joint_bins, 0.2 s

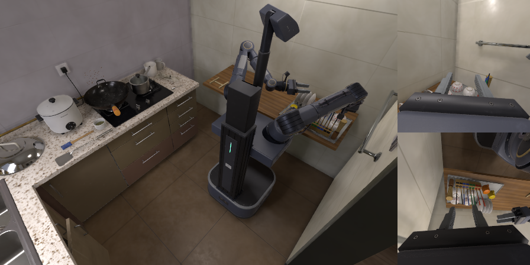R joints 2 -51 -21 119 -15 76 -41, 189 -371 1048, 53 13 -84, -24 97 0, 40. L joints 12 57 60 136 -6 -52 121, 361 -148 996, 49 -87 0, -87 -49 0, 54. Torso joints 421. Base. Camera -914 -439 1782, 49 50 -72, 69 -73 -3

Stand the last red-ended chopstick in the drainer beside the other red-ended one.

128 128 128 128 128 128 128 93 132 124 131 126 129 135 130 137 128 128 128 128
